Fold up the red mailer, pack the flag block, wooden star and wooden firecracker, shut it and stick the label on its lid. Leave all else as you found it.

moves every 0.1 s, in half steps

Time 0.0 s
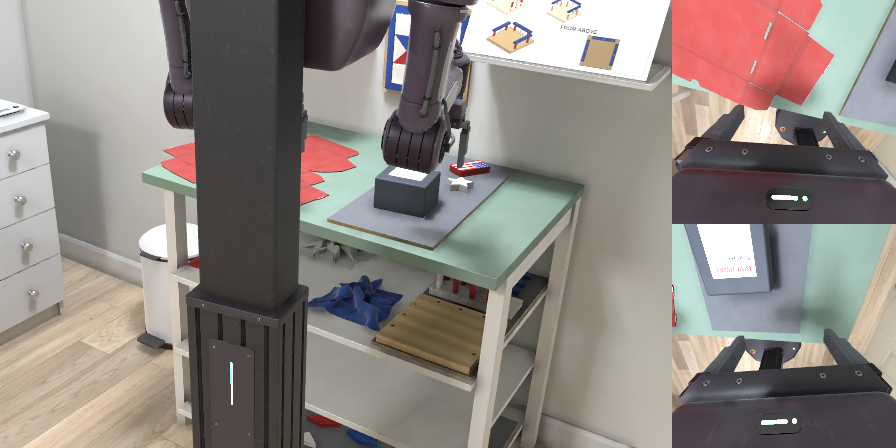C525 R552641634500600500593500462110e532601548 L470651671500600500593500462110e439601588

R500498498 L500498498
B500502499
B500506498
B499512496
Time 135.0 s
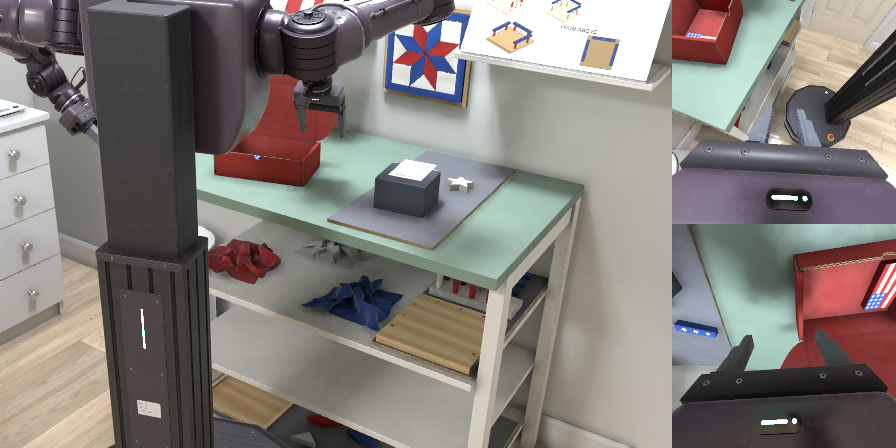C525 R498652706511593536405500531088e546561640 L380657678573566482476500403032e305573626

R620492458498534500500e553504430
R620492456500536500500e547506427
R619492450500536500500e544508421
R616492443498534500500e538510420
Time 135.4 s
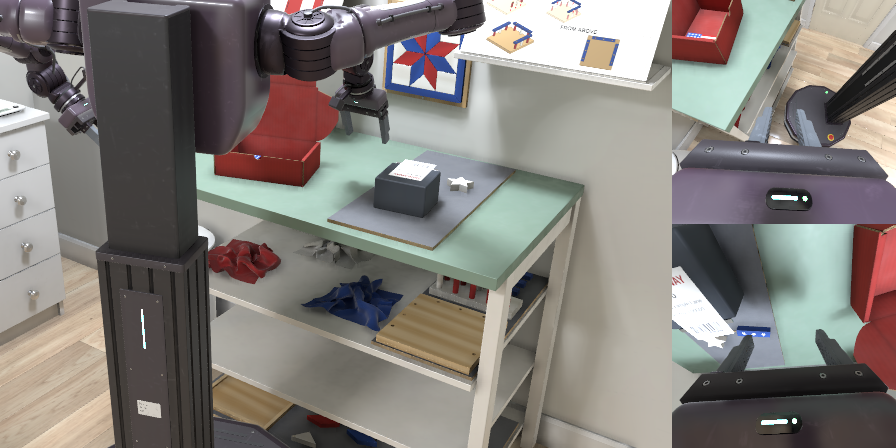C525 R525651696520593531416499555088e557562622 L380657678573566482476500403032e305573626

R614494441498534500500e532518421
R612500443498534502500e525520422
R615512451498536502500e518520432
R615524463500536500500e509516457
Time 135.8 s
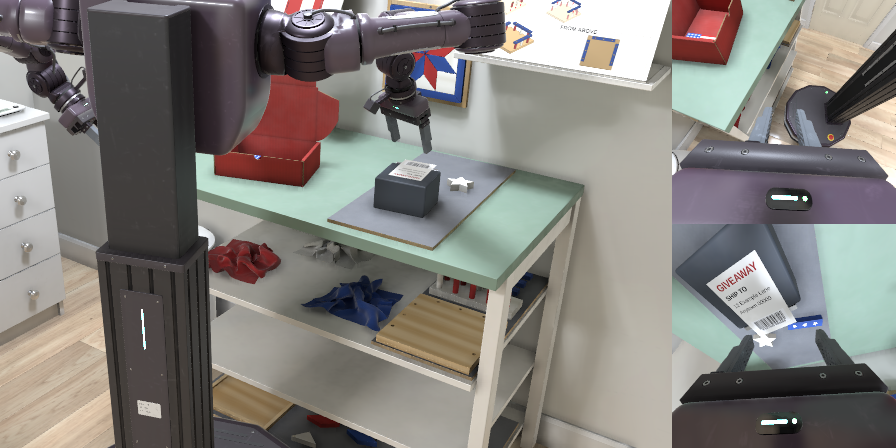C525 R550651684526594524434499575088e563567604 L380657678573567482476500403032e305573626

R606544491498534500500e502514496
R594560519498534500500e495512542
R579574544498534500500e485510579
R562574556500530500500e477516592
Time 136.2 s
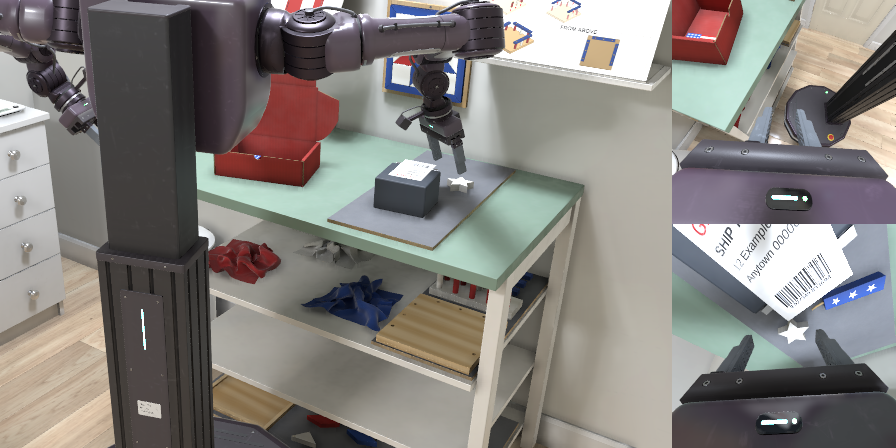C525 R572664687531594514456500590088e562569610 L380657678572567482476500403032e305573627

R532544538502518500500e482514562
hold
R496496500502500498500
hold
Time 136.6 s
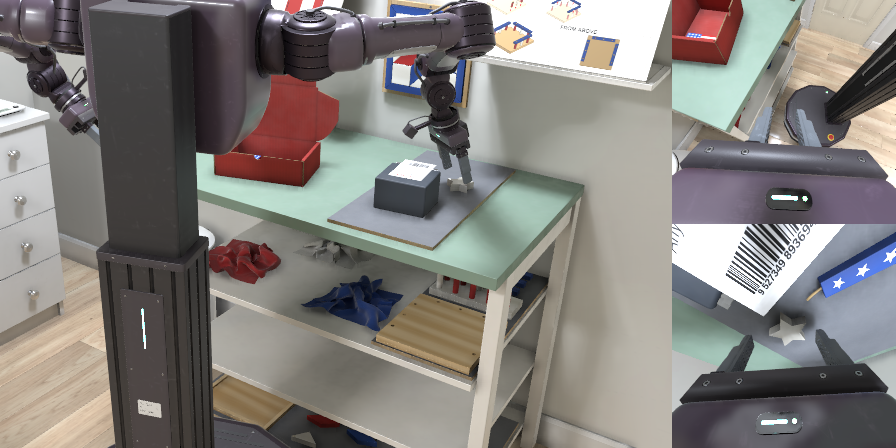C525 R576670692532594512464500593088e560571617 L380657678572567482476500403032e305573626

R500502502
R511512507500498500500
R521522511500496500500
R517534508e496526514
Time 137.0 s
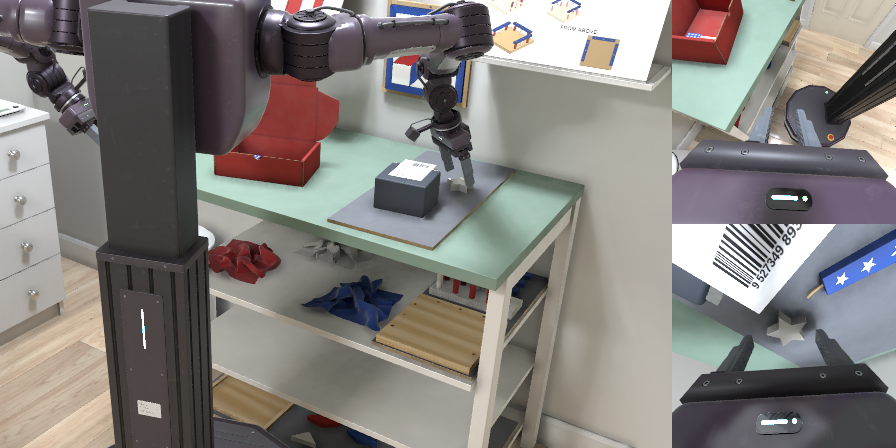C525 R578673694532594513462500593088e559572619 L380657678572567482476500403032e305573626

R508538501
R502524498
R500506498
hold
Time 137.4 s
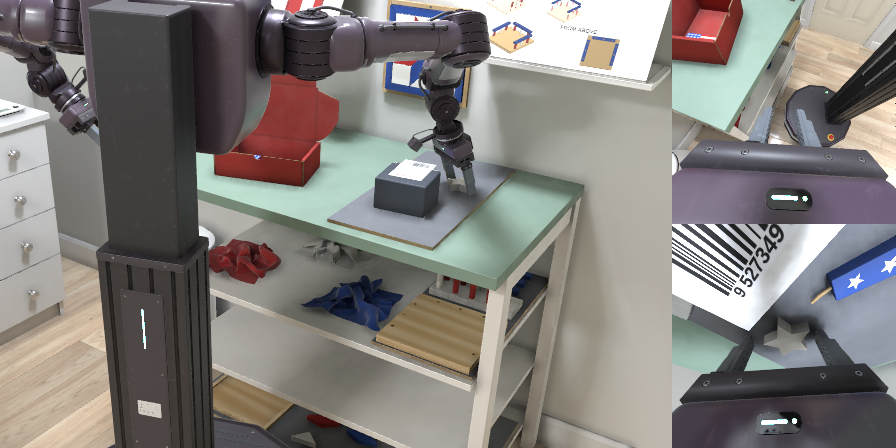C525 R579678694532594513462500593088e559576620 L380657678572567482476500403032e305573626

hold
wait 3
R498498500
hold
hold
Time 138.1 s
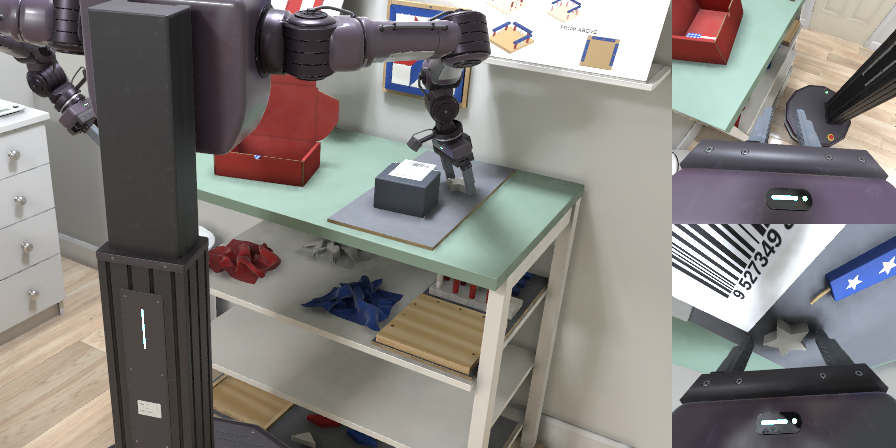C525 R579678694532594513462500593088e559576620 L380657678572567482476500403032e305573626

hold
R500498498500500500460
R500498498500500500460
R500498498500500500460
R500498498500500500460
R500500498500500500460
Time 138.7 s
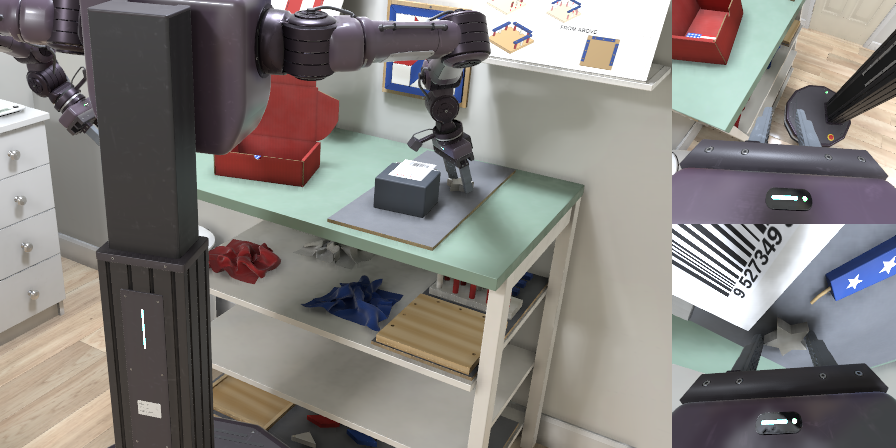C525 R579678694532594513462500593057e559576620 L380657678572567482476500403032e305573626

R498500498500500500490
R481482504500500500490
R452450514500500500490
R425434523500494500500
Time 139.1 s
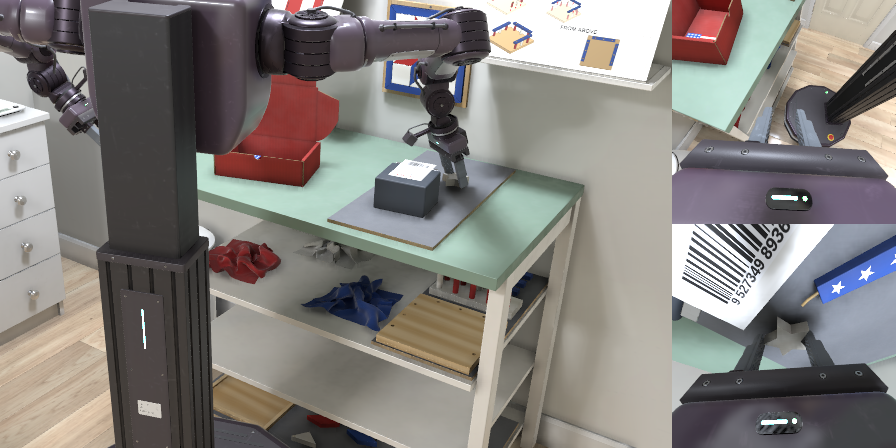C525 R574673696532594513462500593056e559574621 L380657678572567482476500403032e305573626

R406442527500488498500
R396454528500478498500
R394462528500464498500
R392468525502456498500e485478526
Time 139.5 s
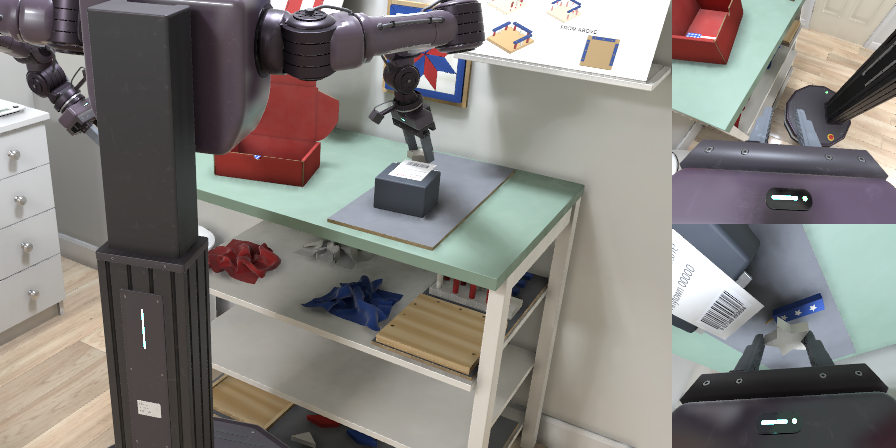C525 R552662703530593519446501584056e557570625 L380657678573567482476500403032e305573626

R391472519502454500500
R388474513500454500500
R385478504500456500500
R386484494502456500500
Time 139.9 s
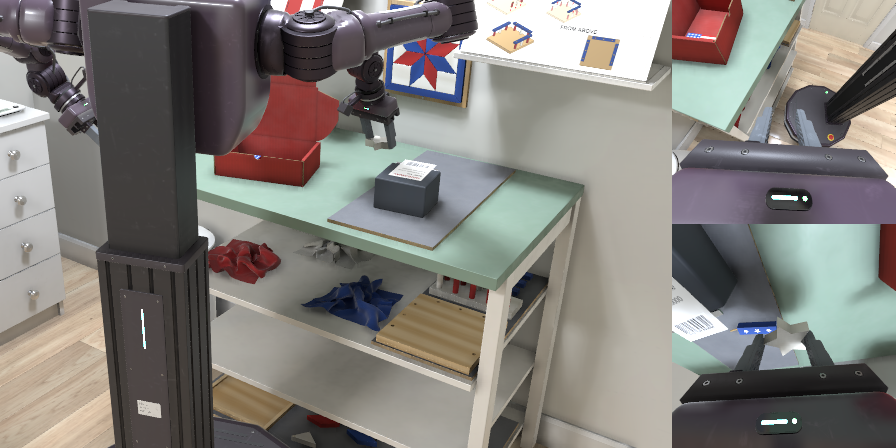C525 R527657706523593529421501561056e553567631 L380657678573567482476500403032e305573626

R387490486502454500500
R386492480500456500500e481490528
R386494476500460500500e474488535
R389490487500472500500e458490551
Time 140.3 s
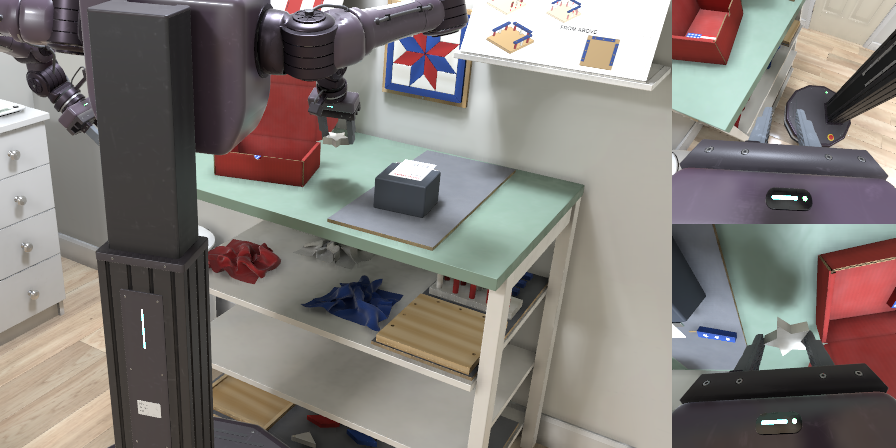C525 R501655703512593536405501531056e549565637 L380657678573567482476500403032e305573626

R390486507500488500500e437494569
R392488527e422494575
R397492540e413498572
R404504547e410506564
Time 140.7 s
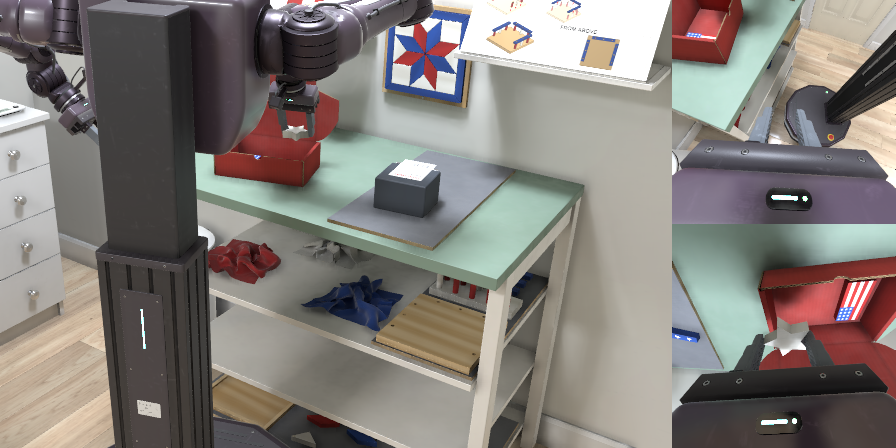C525 R477653708511593536403501526056e532563653 L380657678573567482476500403032e305573626

R412522546
R438526533
R472512515
hold
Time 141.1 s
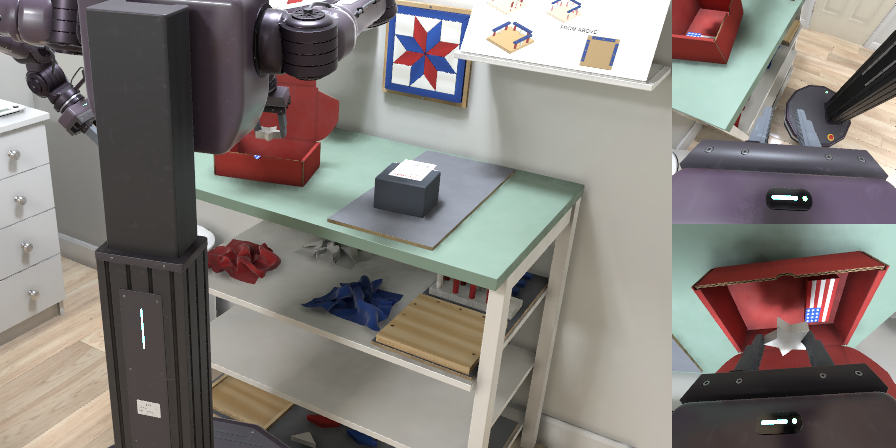C525 R463657716511593536403501526056e518567661 L379657678573566482476500403032e305573626

hold
hold
hold
R504536498500500502500
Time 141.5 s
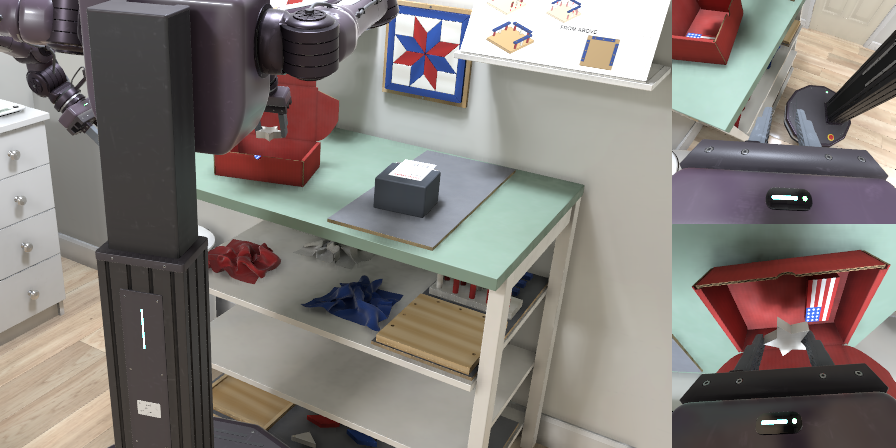C525 R463657716510593536403501526056e518567661 L380657678572567482476500403032e305573626

R506572497500498502500
R508584497
R504578497
R502560496
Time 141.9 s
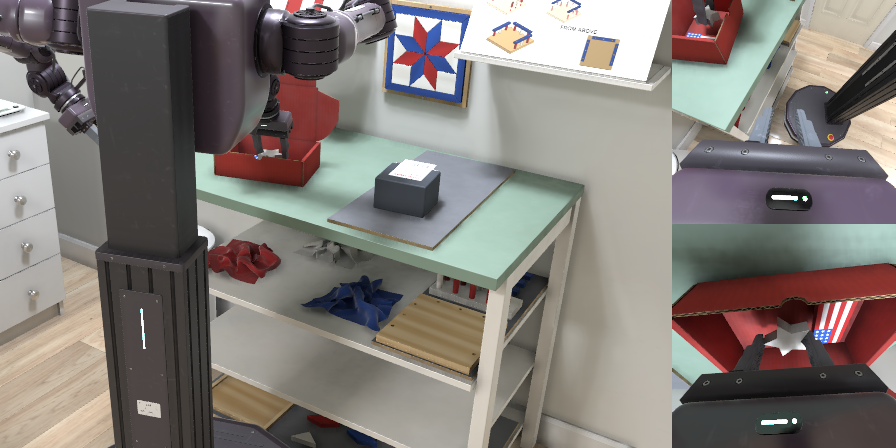C525 R464674716509593536403500525056e518576662 L380657678572567482476500403032e305573626

R500538496
R500518496
hold
hold
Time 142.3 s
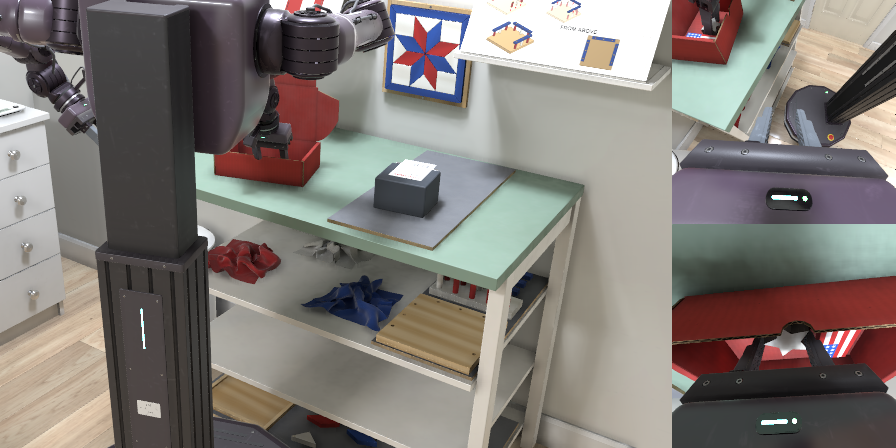C525 R464679716509593536403500525056e517579662 L380657678573567482476500403032e305573626

hold
R502500498500500500510
R502500498500500500509
hold
hold
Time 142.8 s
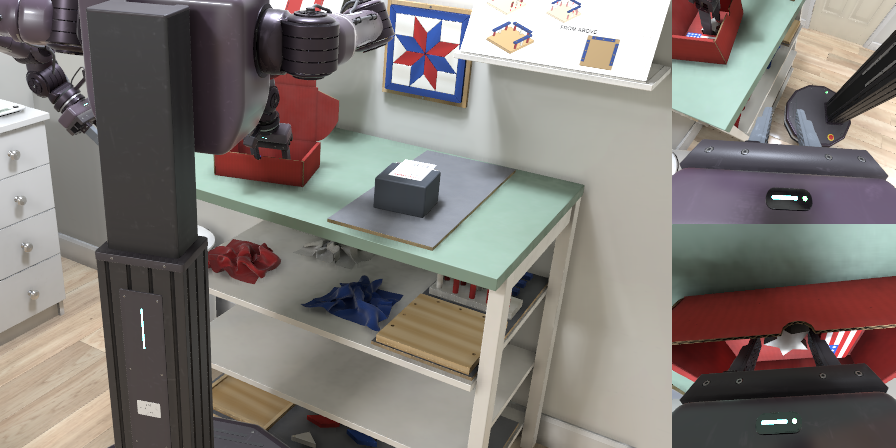C525 R464680716509593536403500525065e517579662 L380657678573567482476500403032e305573626

hold
hold
R500482498
R500454498e502470500 Le500502504
R502434498
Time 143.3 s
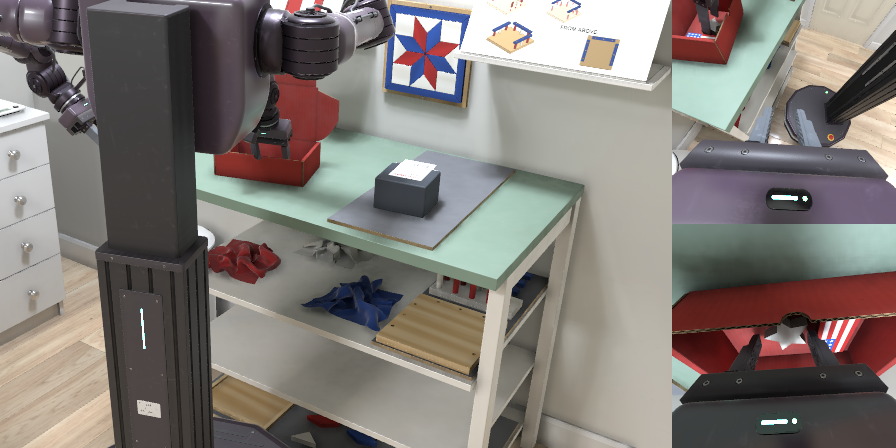C525 R464675716509593536403500525065e518576662 L380657678573567482476500403032e305573626

R502428496
R500444496
R502474498
hold
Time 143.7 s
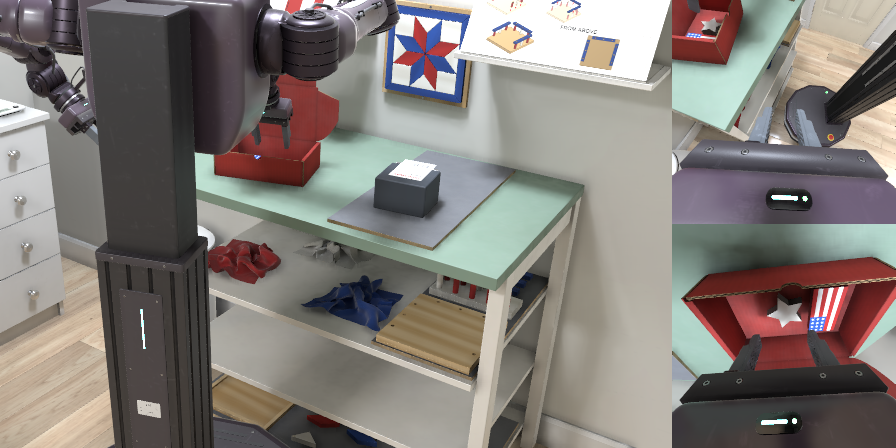C525 R464664716509593536403500525065e519570661 L380657678573567482476500403032e305573626

hold
hold
R500498498
R503490494500502500489
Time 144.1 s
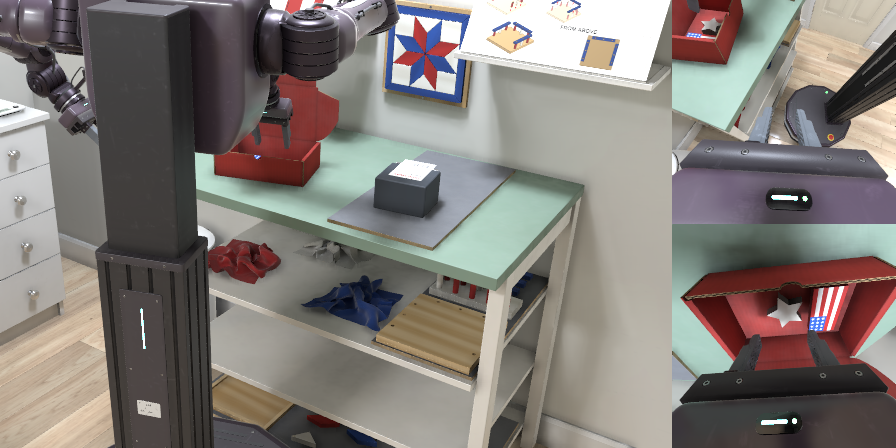C525 R464664716510593536403500525065e519570661 L380657678573567482476500403032e305573626

R516456484500512502500
R536426468498526504500e524448483
R562442449495546507500e527430475
R588476436493564509500e530438469
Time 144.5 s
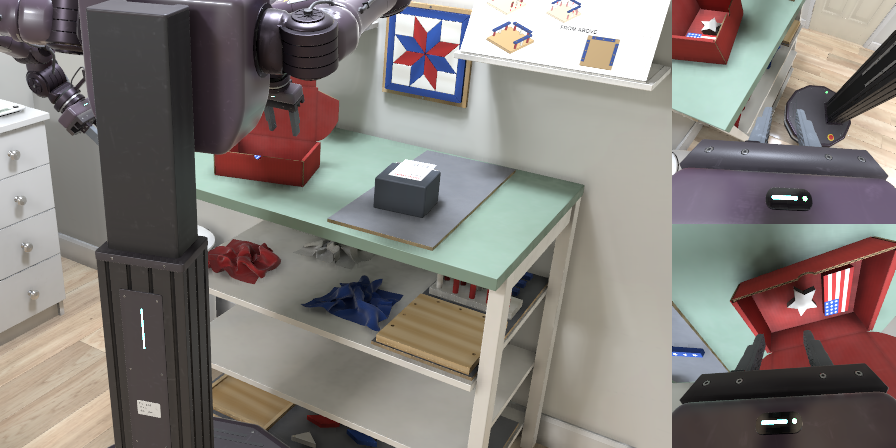C525 R474653707514594530413497550054e524560657 L380657678573566482476500403032e305573626

R604502442491574507500e540470469
R610514455491576507500e542494471
R614520469493576505500e536492472
R617518484494574501500e531496476
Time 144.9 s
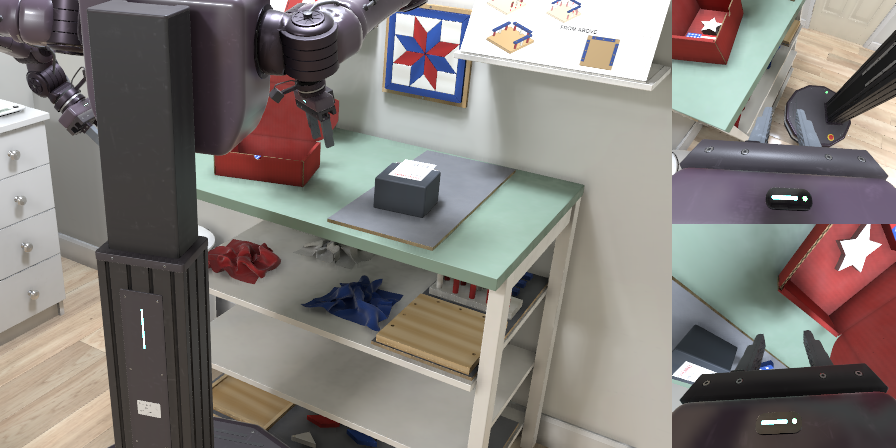C525 R499656699523596514455497589054e534556650 L380657678573567482476500403032e305573626

R615516498496574502500e526512483
R614514506496574500500
R613512516496574498500e500510504
R610510523497574496500e484508516
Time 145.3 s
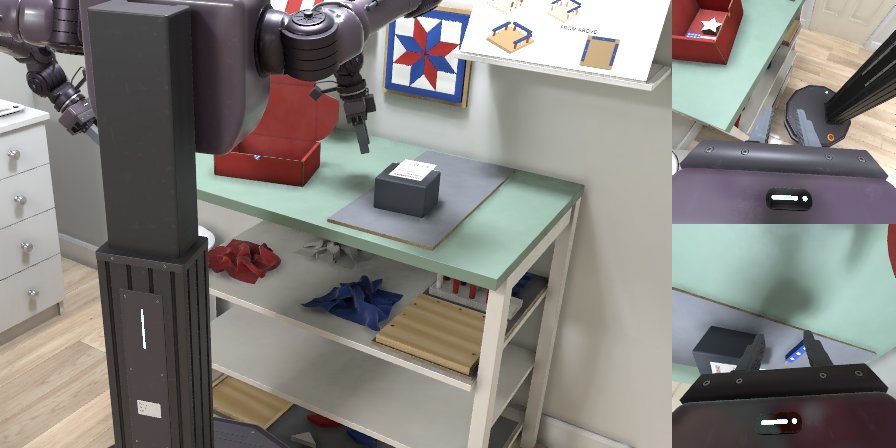C525 R524659702526596496511501599054e538558647 L380657678572567482476500403032e305573626

R605516529497574494500
R602530522497572492500
R599546514497566490500
R590552507499556490500e457562537
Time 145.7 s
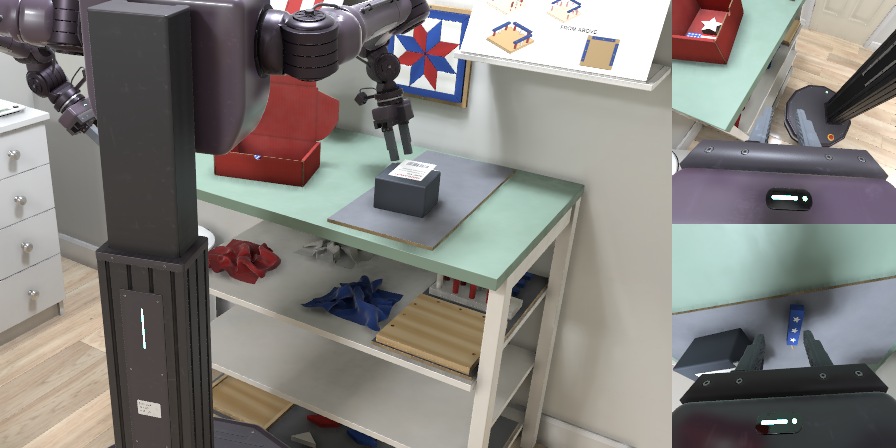C525 R546667706525594479561501579054e533567653 L380657678572567482476500403032e305573626

R554532502501534494500
R518508500
hold
hold
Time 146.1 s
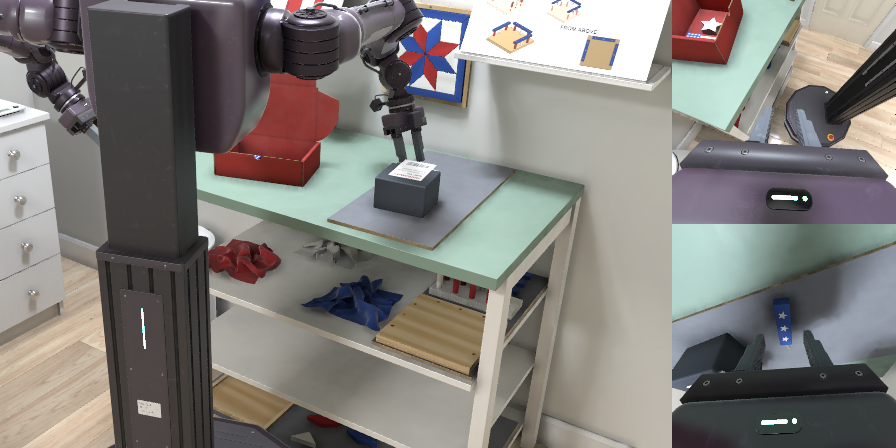C525 R550670707525594477568500573054e529572656 L380657678573567482476500403032e305572626

R502514496500498500500
R505532495
R507538495500498500500
R507534495
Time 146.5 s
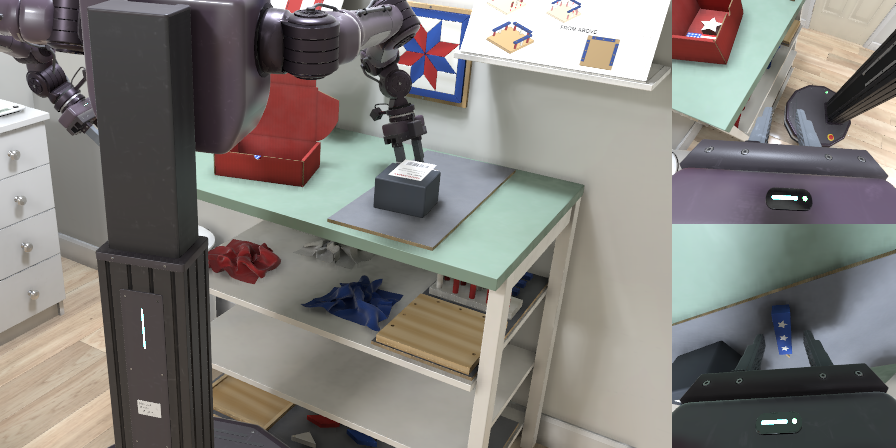C525 R551677706525594477567500574054e528576657 L380657678572567482476500403032e305572626

R503520494
hold
hold
hold
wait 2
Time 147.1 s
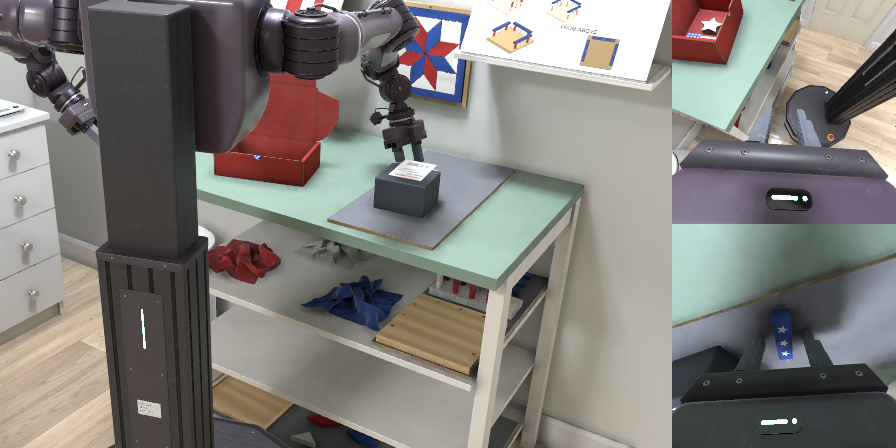C525 R551678706525594477567500574054e528577657 L380657678573567482476500403032e305572626

R503498494
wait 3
R500500496500500500460
R500500496500500500460
R500500496500500500460
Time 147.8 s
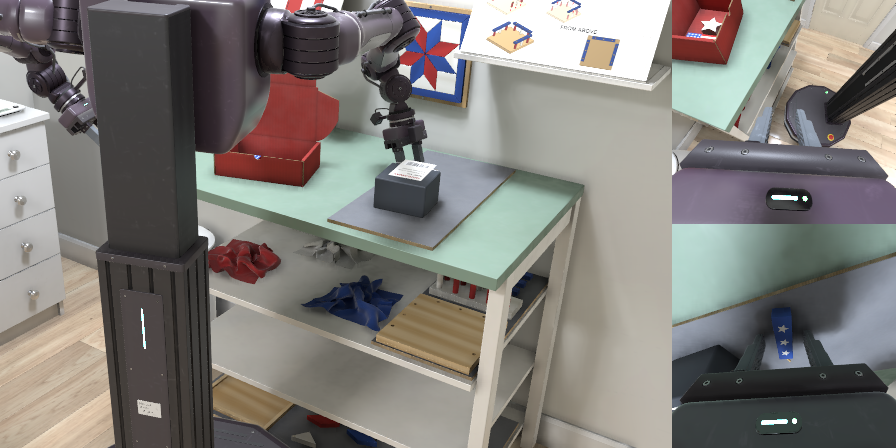C525 R551678706525594477567500574054e529577656 L380657678573567482476500403032e305572626

hold
R500498496500500500460
R500498498500500500463
hold
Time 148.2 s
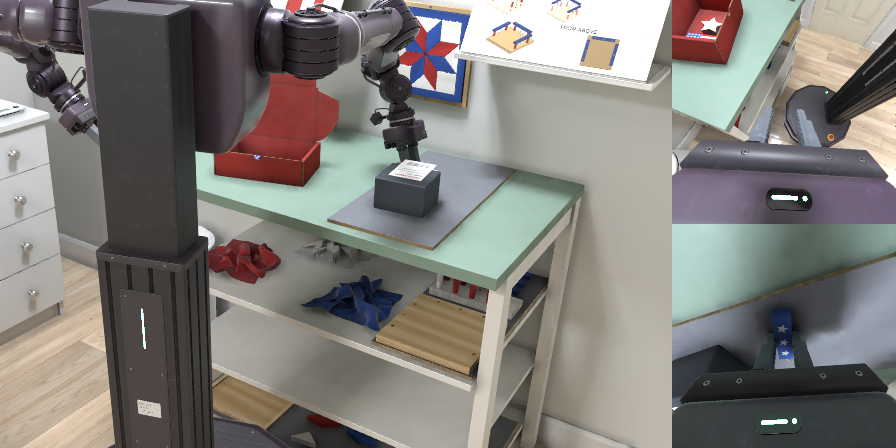C525 R551678706525594477567500574021e528577657 L380657678573567482476500403032e305572626

hold
R489480495502488502500
R461444493501468506500
R434426492503448508500
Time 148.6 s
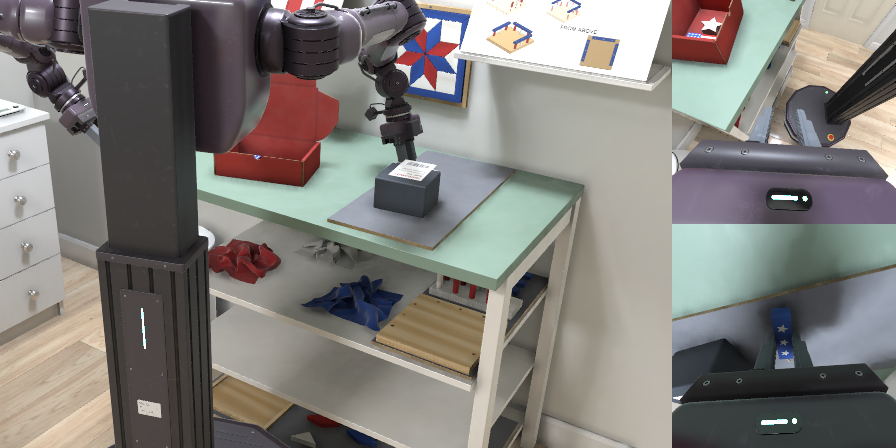C525 R547673706526595481558501581021e532571654 L380657678573567482476500403032e305572626

R417438490503430508500e526430471
R404456491503422508500e511442479
R400466490503420506500e504454484
R398472490503420504500e497460490
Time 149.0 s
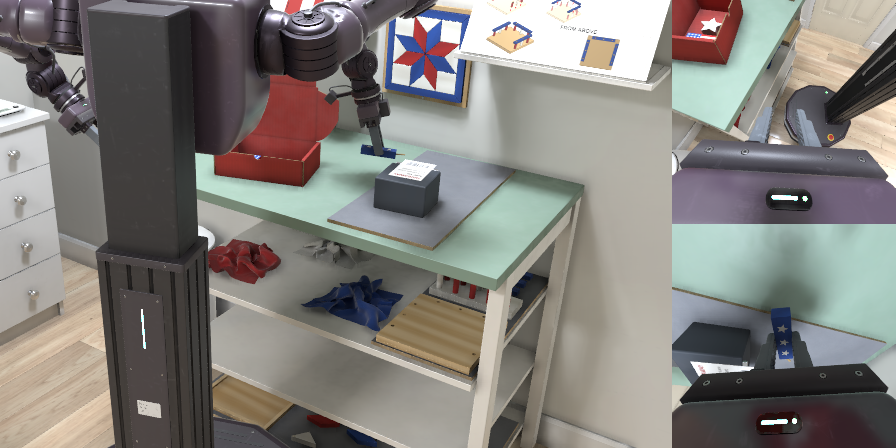C525 R527662704527596499504500600021e537557648 L380657678573566482476500403032e305573626

R397476488503420504500
R396480490502420502500
R396482494504422498500e489498509
R395482504507422495500
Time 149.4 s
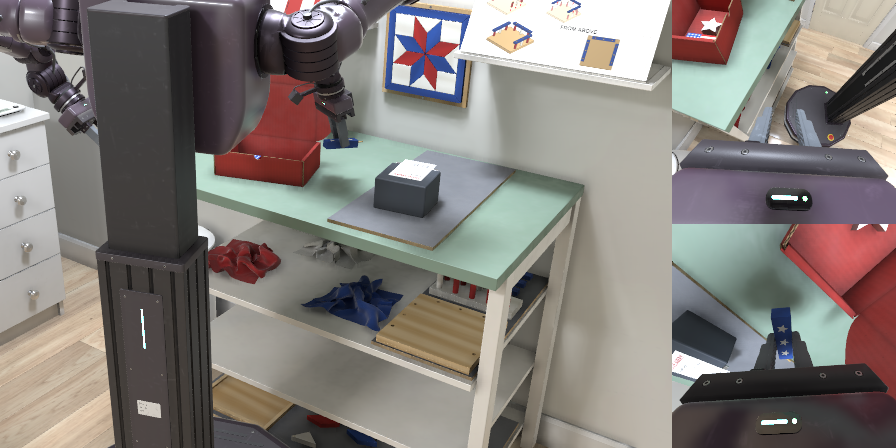C525 R503657703522596517446498584021e535552648 L380657678573567482476500403032e305573626

R397482518507420495500
R402492531507420493500
R413510540509422491500
R440516533509442493500
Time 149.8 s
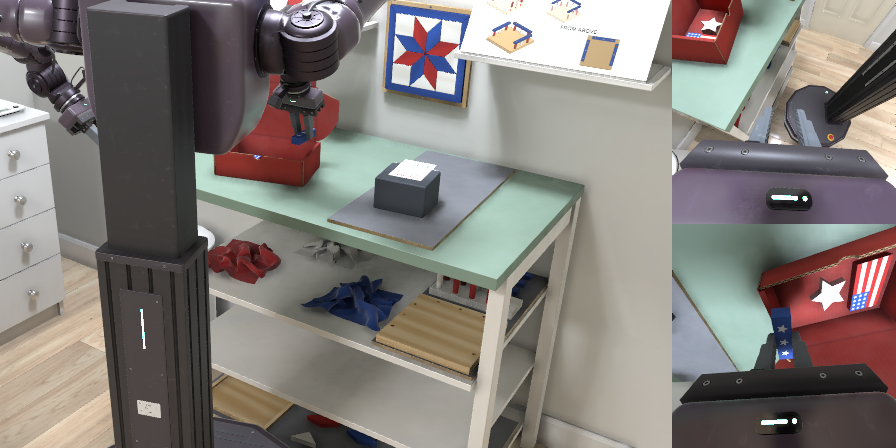C525 R481656709512594533407499537021e526551653 L380657678573567482476500403032e305573626

R474508515504474497500
R498500502502494500500
hold
hold
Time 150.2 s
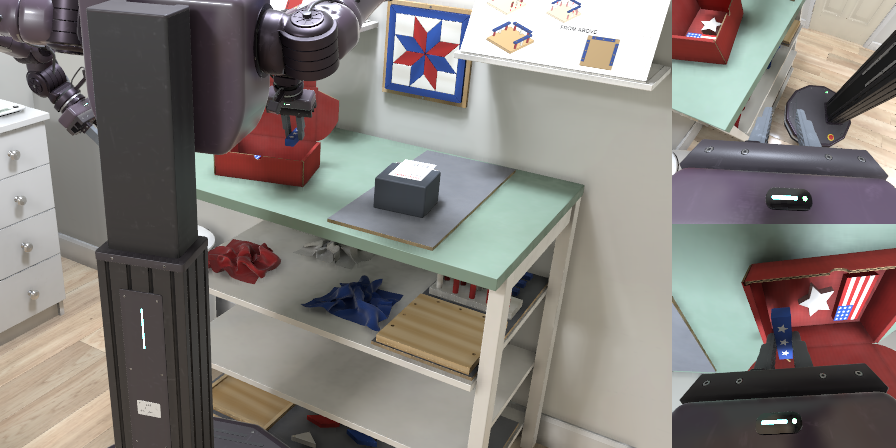C525 R478657712510593536403500525021e525552654 L380657678572567482476500403032e305573626

hold
hold
R500500500
Re494496501
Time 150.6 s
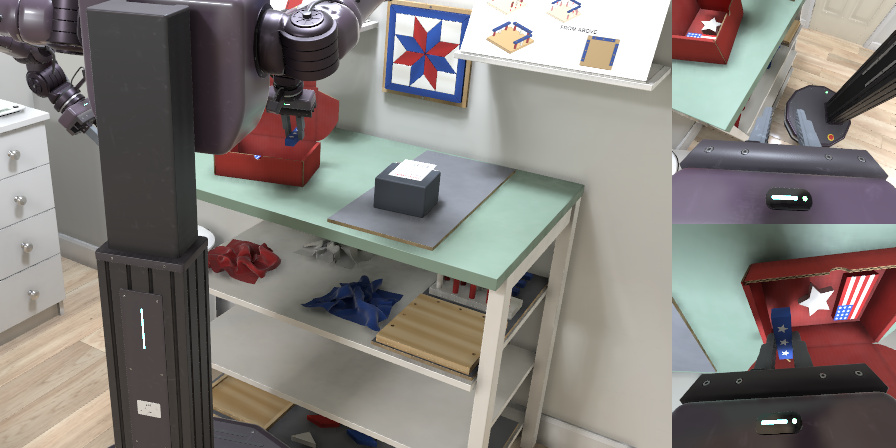C525 R478657712510593536403500526021e525552654 L380657678573567482476500403032e305573626

R502498498
hold
hold
R502536496
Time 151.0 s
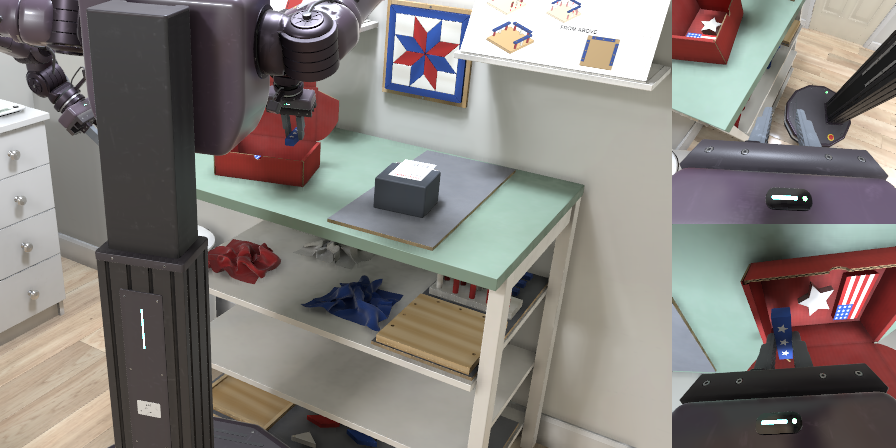C525 R478657712510593536403500526021e524551654 L380657678573567482476500403032e305573626

R502572496
R502584498e500568520
R502578498e500568516
R502560496e503558508
